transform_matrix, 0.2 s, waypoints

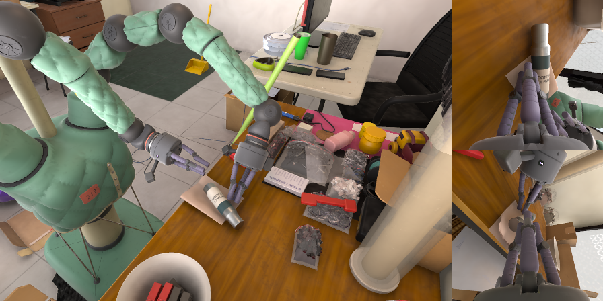R 520 118 68, 97 9 -21, 19 17 97, 19. L 631 109 23, 1 -72 -70, 8 -69 72, 12. Camera 846 -292 582, -39 65 -65, 85 52 0
right matrix: -0.119 0.194 0.974 0.520 0.982 0.168 0.087 0.118 -0.147 0.967 -0.210 0.068; gripper: 0.019
left matrix: 0.997 0.082 0.013 0.631 0.067 -0.694 -0.717 0.109 -0.050 0.716 -0.697 0.023; gripper: 0.012

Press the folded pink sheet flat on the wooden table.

right matrix: -0.035 0.182 0.983 0.510 0.998 0.061 0.024 0.126 -0.056 0.981 -0.183 0.050; gripper: 0.015
left matrix: 0.996 0.083 0.012 0.631 0.067 -0.694 -0.717 0.109 -0.051 0.715 -0.697 0.023
